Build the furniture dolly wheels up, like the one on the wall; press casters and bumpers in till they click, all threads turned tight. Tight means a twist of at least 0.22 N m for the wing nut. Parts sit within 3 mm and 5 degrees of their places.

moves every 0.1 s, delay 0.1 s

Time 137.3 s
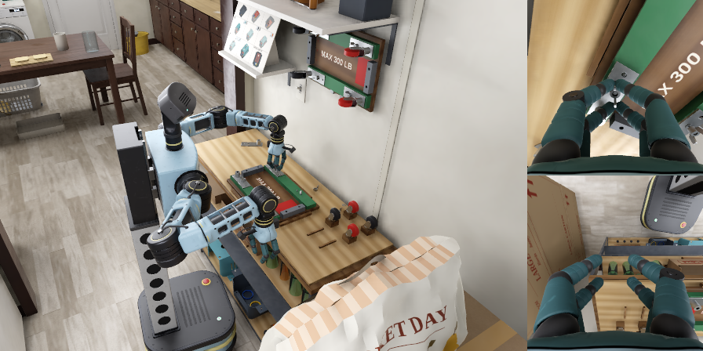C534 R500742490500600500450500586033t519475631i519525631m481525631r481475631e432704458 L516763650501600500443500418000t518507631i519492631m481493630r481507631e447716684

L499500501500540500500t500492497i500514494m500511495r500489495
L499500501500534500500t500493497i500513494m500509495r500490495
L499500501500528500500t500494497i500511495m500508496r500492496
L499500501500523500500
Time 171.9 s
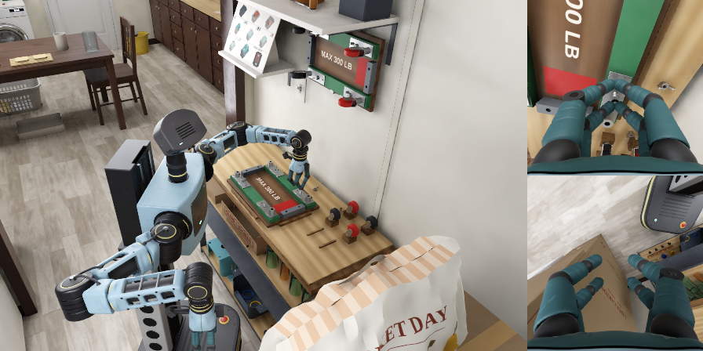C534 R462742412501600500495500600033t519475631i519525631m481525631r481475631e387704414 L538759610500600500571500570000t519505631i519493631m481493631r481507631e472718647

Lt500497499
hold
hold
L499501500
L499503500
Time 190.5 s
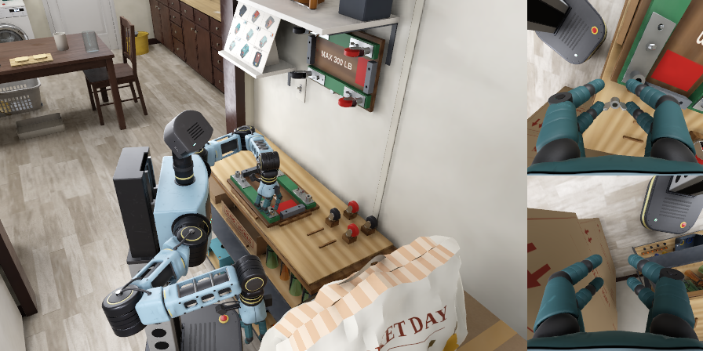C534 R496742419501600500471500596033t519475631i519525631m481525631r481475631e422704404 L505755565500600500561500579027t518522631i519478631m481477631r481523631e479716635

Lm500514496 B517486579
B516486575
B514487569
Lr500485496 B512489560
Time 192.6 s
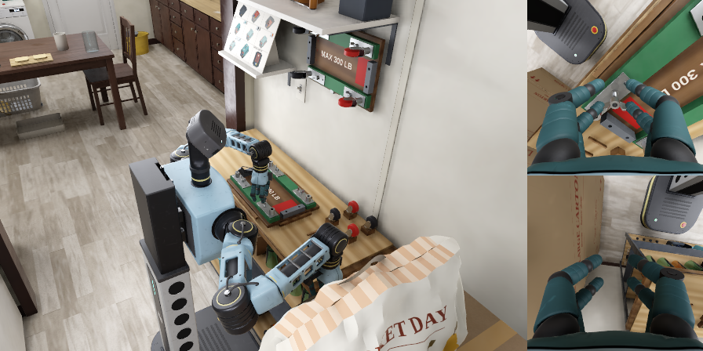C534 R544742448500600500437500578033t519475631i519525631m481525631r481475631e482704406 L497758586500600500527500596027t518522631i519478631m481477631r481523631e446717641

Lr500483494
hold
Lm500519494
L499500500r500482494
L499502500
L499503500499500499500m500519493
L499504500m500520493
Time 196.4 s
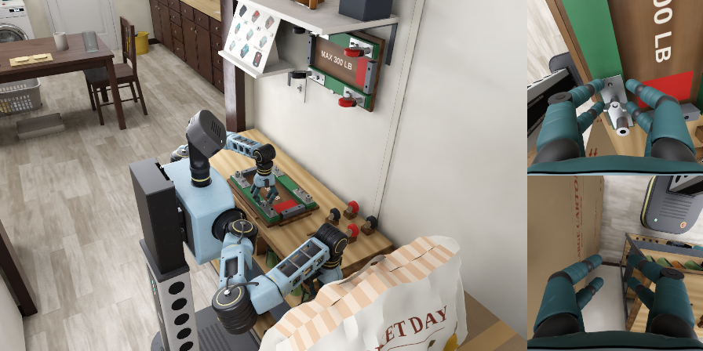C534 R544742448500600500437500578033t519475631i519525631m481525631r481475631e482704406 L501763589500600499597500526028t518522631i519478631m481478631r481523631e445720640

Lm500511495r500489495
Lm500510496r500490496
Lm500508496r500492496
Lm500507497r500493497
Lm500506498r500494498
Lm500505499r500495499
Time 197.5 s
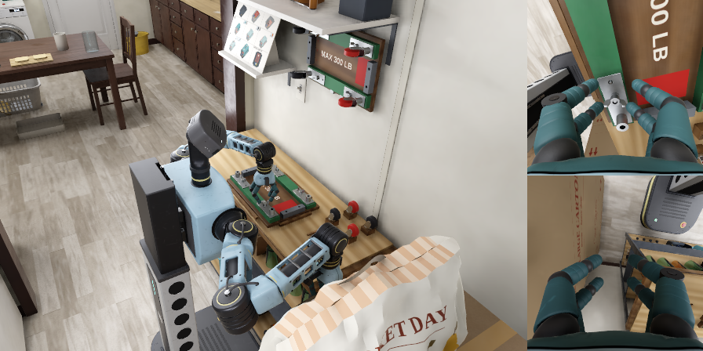C534 R544742448500600500437500578033t519475631i519525631m481525631r481475631e482704406 L501760589500600500597500526043t518530631i519470631m481476630r481524630e446719640

Lm500495501r500505501
Lm500494501r500506501
Lr500506501
Lm500497501
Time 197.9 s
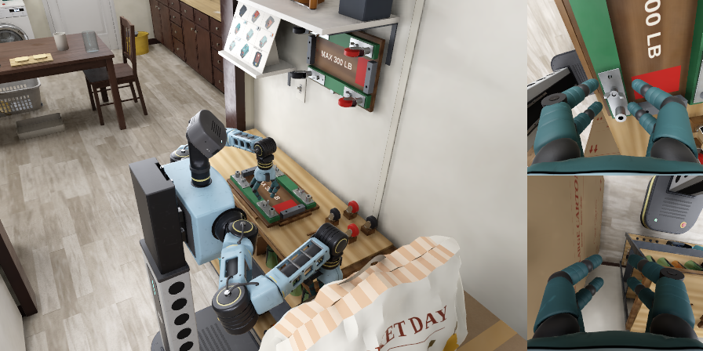C534 R544742448500600500437500578033t519475631i519525631m481525631r481475631e482704406 L501756588500600499597500526043t518530631i519470631m481473630r481527630e447717640

hold
Lr500501501
Lt500490502i500502503m500503502r500498503
Lt500471502i500508507m500507506r500492507
Lt500453496i500513508m500514508r500486508
Lt500444483i500517506m500515506r500483506
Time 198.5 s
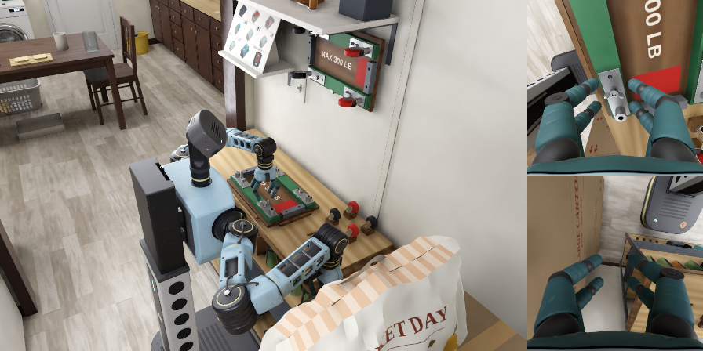C534 R544742448500600500437500578033t519475631i519525631m481525631r481475631e482704406 L501756588500600499597500526031t518520634i519472634m481473633r481528634e447717640

Lt500462485m500514503
Lm500509501
Lt500484488i500509500m500503500r500497500
Lt498491493i500516498m500503498r500498498
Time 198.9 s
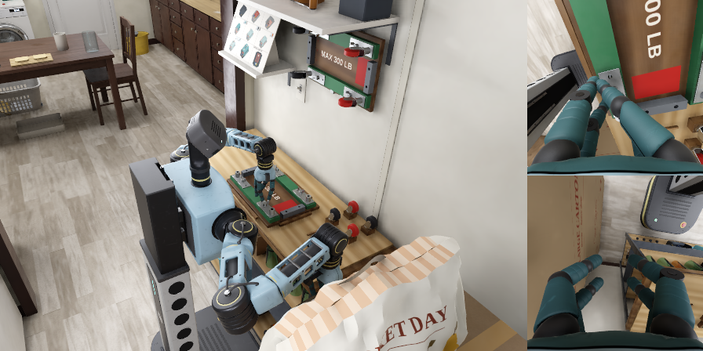C534 R544742448500600500437500578033t519475631i519525631m481525631r481475631e482704406 L501756588500600499597500526000t518480629i519470641m481487640r481513640e447717640

Lt494500497i500517490m500501490r500499490
Lt486514501i500519477m500500476r500500476
Lt485518501i500513468m500500470r500502471
Lt490516502i500513471m500496474r500503476
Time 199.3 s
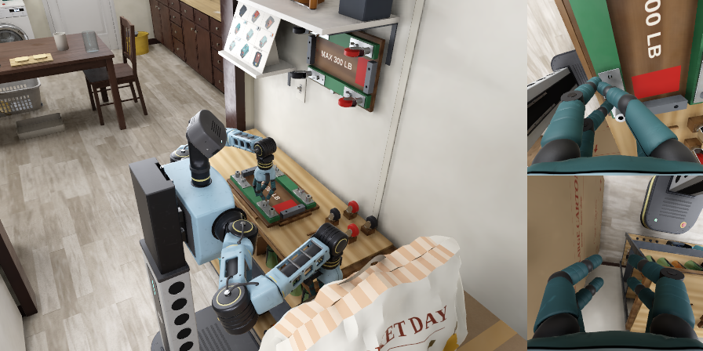C534 R544742448500600500437500578033t519475631i519525631m481525631r481475631e482704406 L501756588500600499597500526000t512485629i519476636m481491632r481510632e447717640

Lt496508501i500501484
Lt498504501i500499492m500499492r500501492
Li500499496m500498497r500501496
L499501501t499501501m500499499
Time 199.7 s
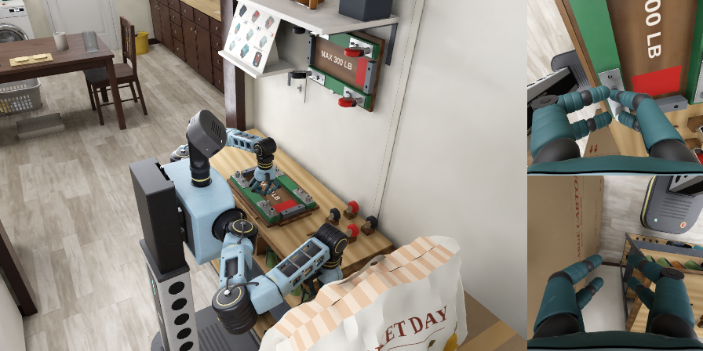C534 R544742448500600500437500578033t519475631i519525631m481525631r481475631e482704406 L501756588500600499597500526000t502500631i519486609m481488606r481512608e447717640

L499507501501501499500i500501498
L498515502t499499500
L498519501i500501499
L500519501
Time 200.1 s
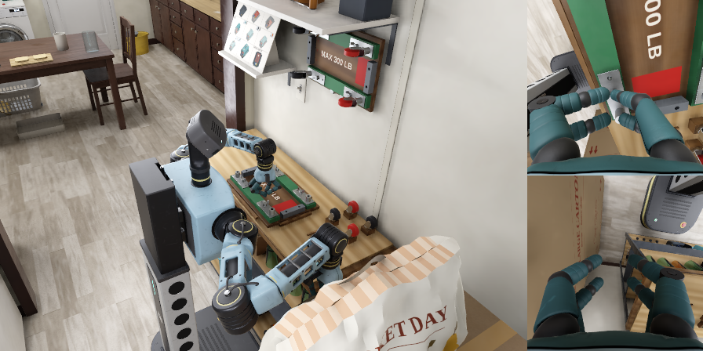C534 R544742448500600500437500578033t519475631i519525631m481525631r481475631e482704406 L501758589500600500597500525000t502501632i519487606m481488605r481512606e447717640

L508513498
L515507493e517500493
L516502485
L510500478
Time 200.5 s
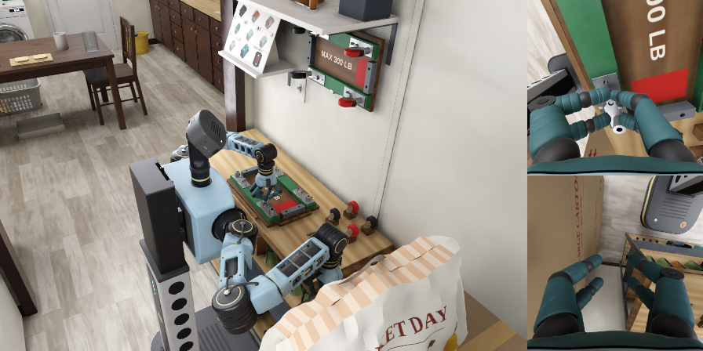C534 R544742448500600500437500578033t519475631i519525631m481525631r481475631e482704406 L503763588500600500597500525000t502500632i519487606m481487605r481513606e448720640

L497500476t500499500
L486500478t499499500
L477500487
L473500499
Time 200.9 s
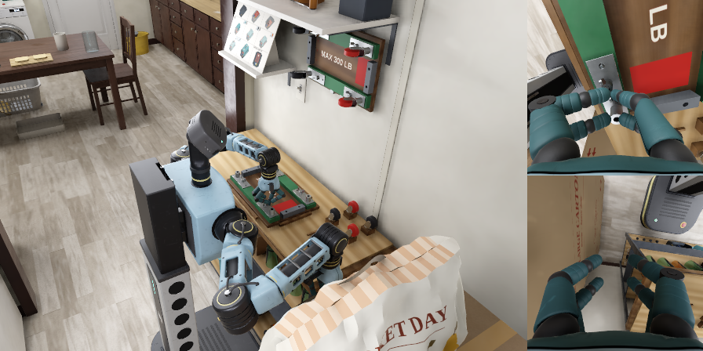C534 R544742448500600500437500578033t519475631i519525631m481525631r481475631e482704406 L505763581501600501597499525000t502502633i519487606m481487605r481513606e454719637

L476500512
L484500522t500495498
L497501527t500495498
L509501526
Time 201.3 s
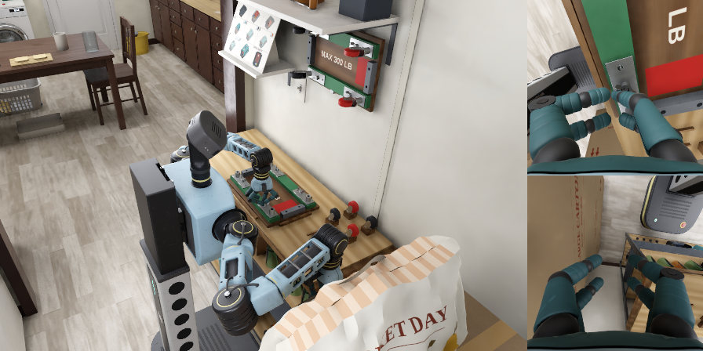C534 R544742447500600501437500578033t519475631i519525631m481525631r481475631e482704405 L498763582501600500597499525000t501501633i519487606m481487605r481513606e448719640

L520501516
L525500503
L522500488t500503501
L514500479
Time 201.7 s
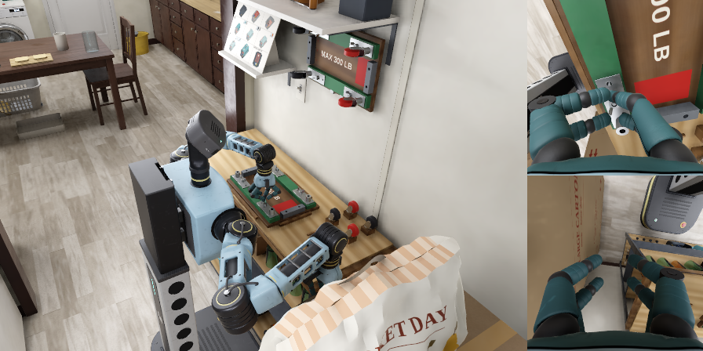C534 R544742448500600500437500578033t519475631i519525631m481525631r481475631e482704406 L502763588500600500597500525000t501495630i519487606m481487605r481513606e447719640

L501500475t499505502
L489501476t498505502
L478501484t498503501
L472500495
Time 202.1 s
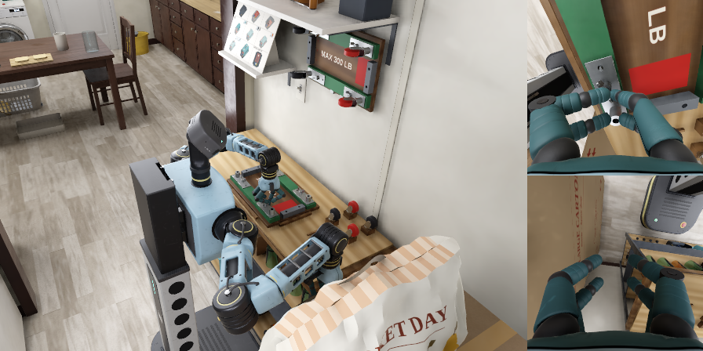C534 R544742448500600500437500578033t519475631i519525631m481525631r481475631e482704406 L505763582500600501597499525000t502501633i519487606m481487605r481513606e453720637

L475500510t499500499
L482500520t499498499
L495501527t500497499
L507501528t500497498
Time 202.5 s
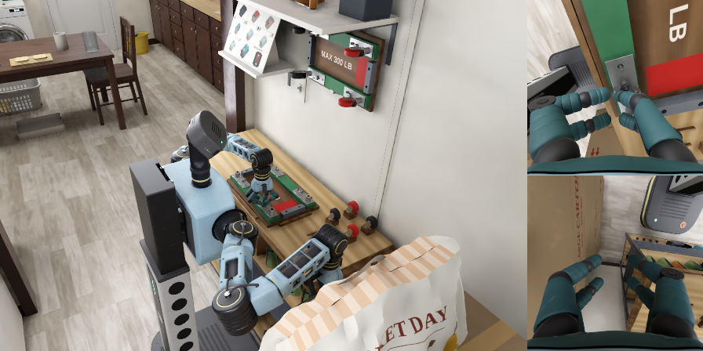C534 R544742447500600501437500578033t519475631i519525631m481525631r481475631e482704405 L498763582501600500597499525000t501503633i519487606m481487605r481513606e448720639

L518501519
L525500506t500500499
L523500490t499501500
L516500480t499503501
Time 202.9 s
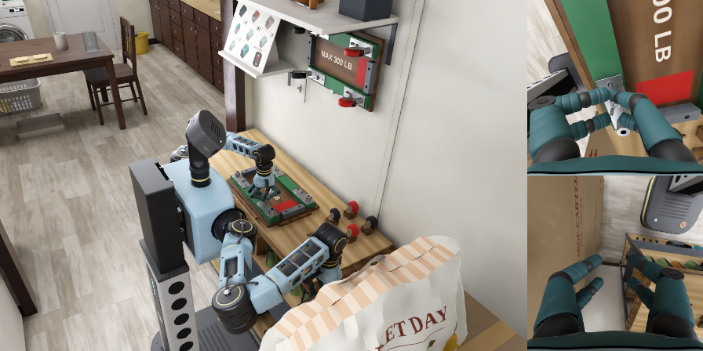C534 R544742448500600500437500578033t519475631i519525631m481525631r481475631e482704406 L502764589500600500597500525000t502497631i519487606m481487605r481513606e447720640

L503500475
L491500475
L480500483
L473500493t499499500e487498506
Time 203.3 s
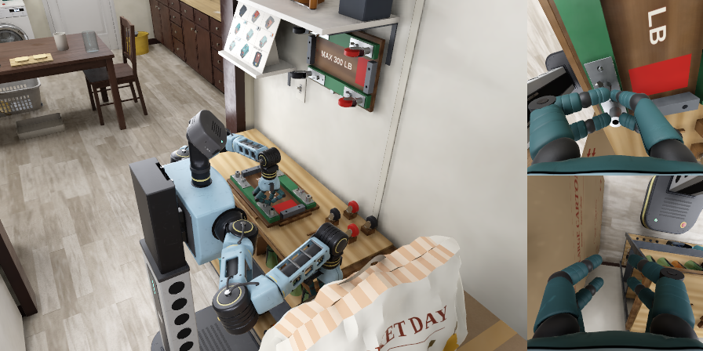C534 R544742448500600500437500578033t519475631i519525631m481525631r481475631e482704406 L505764582500600501597499525000t502501633i519487606m481487605r481513606e453720637

L474500508t499498500e477497510
L480500518t499497499e474496511
L492501526t499496498
L504501528
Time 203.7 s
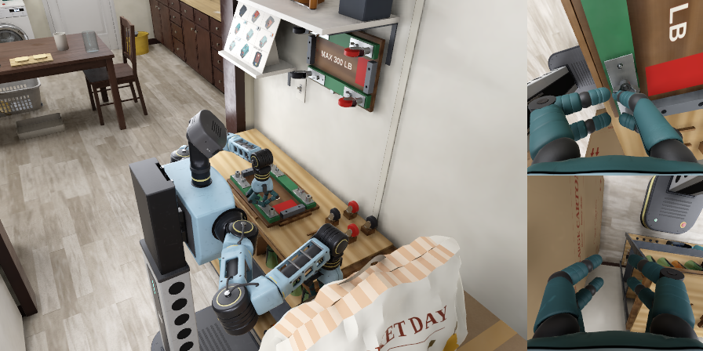C534 R544742447500600501437500578033t519475631i519525631m481525631r481475631e482704405 L498763581501600500597499525000t501503634i519487606m481487605r481513606e448720639

L517501520t500498499
L524501509
L524500493
L518500483
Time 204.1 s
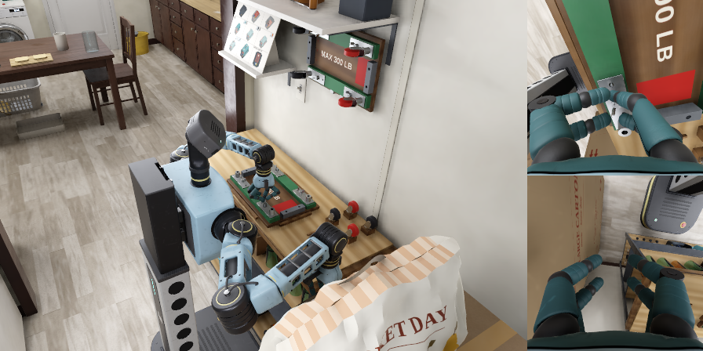C534 R544742448500600500437500578033t519475631i519525631m481525631r481475631e482704406 L501764588500600500597500525000t501497631i519487606m481487605r481513606e446719640

L506499476t499504501
L494500475t498505501
L482500480
L474500490
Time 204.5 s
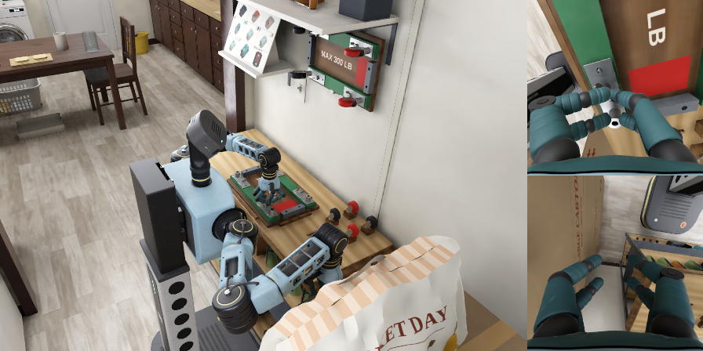C534 R544742448500600500437500578033t519475631i519525631m481525631r481475631e482704406 L506764583500600501597499525000t501501633i519487606m481487605r481513606e453720637

L474500505
L478500516
L490501525t499496498
L501501528t499495498
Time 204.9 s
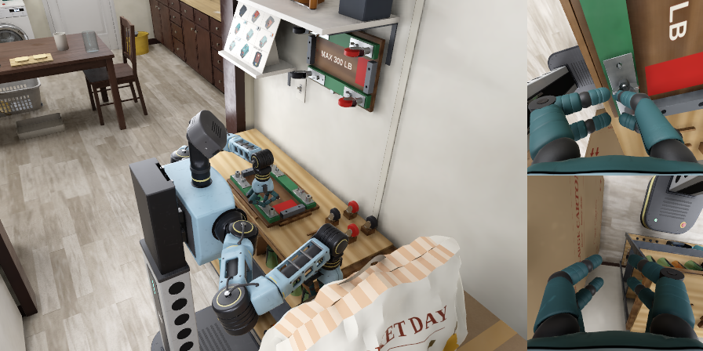C534 R544742447500600501437500578033t519475631i519525631m481525631r481475631e482704405 L499764581501600500597499524000t501503633i519487606m481487605r481513606e449720639

L513501522
L521501511
L518500502t499502501
L511500499
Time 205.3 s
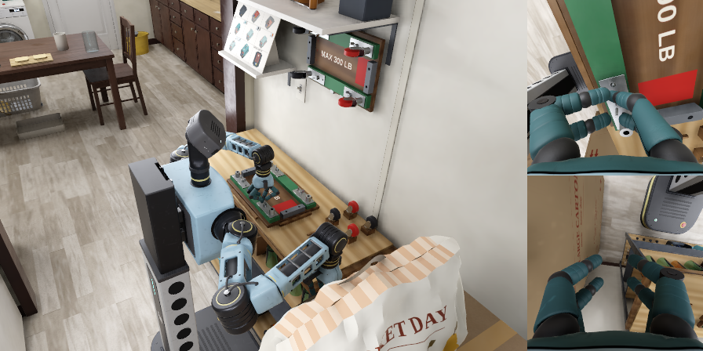C534 R544742448501600500437500578033t519475631i519525631m481525631r481475631e482704406 L501764588500600500597500525000t501495631i519487606m481487605r481513606e446720640

hold
Lt499507502
Lt499508503
Lt499509503
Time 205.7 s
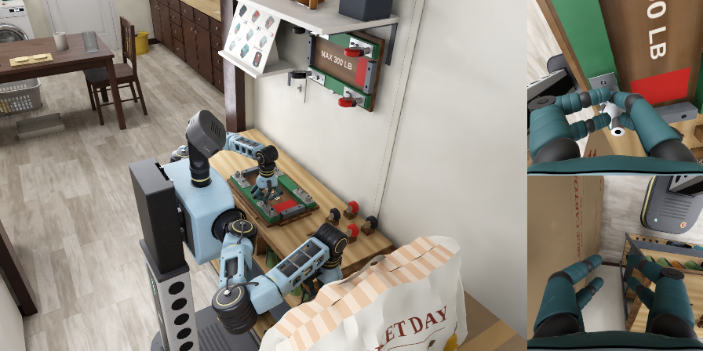C534 R544742448500600500437500578033t519475631i519525631m481525631r481475631e482704406 L503764588500600500597500525000t501493630i519487606m481487605r481513606e448720639

L499498500t499507502
L496495501
L495490502t499508502
L496484501t499508502
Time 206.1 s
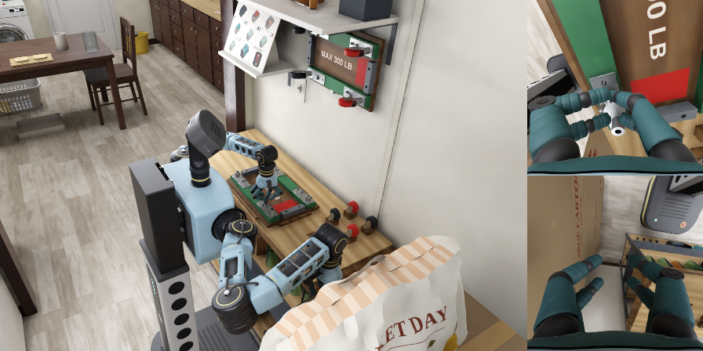C534 R544742448500600500437500578033t519475631i519525631m481525631r481475631e482704406 L503764588500600500597500525000t501497631i519487606m481487605r481513606e448720640

L497482501
L499483500
L506485503t499501500
L518487508t500497499
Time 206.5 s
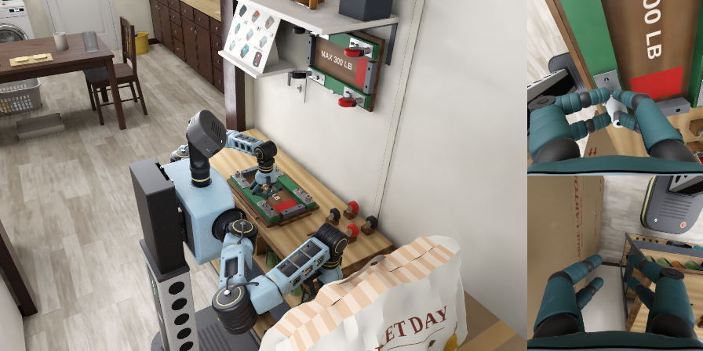C534 R544742448500600500437500578033t519475631i519525631m481525631r481475631e482704406 L502759588501600500597499525001t501504633i519487606m481487605r481513606e447718640

L535489516t500495499
L553493524
L564497529500500500500
L568499531
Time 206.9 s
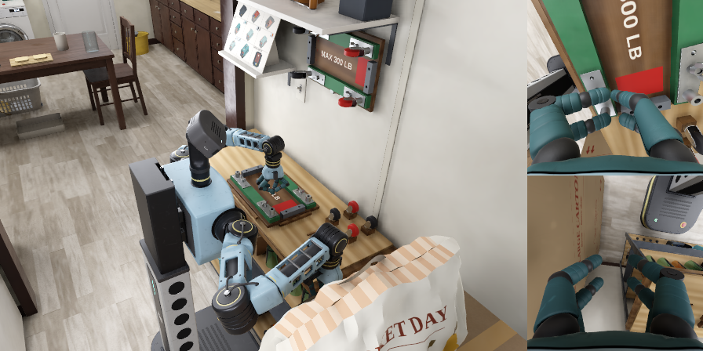C534 R544742448500600500437500578033t519475631i519525631m481525631r481475631e482704406 L512755592500600500597500525000t501500633i519487606m481487605r481513606e453716638

L561501528
L549502523
L533502516
L518501510
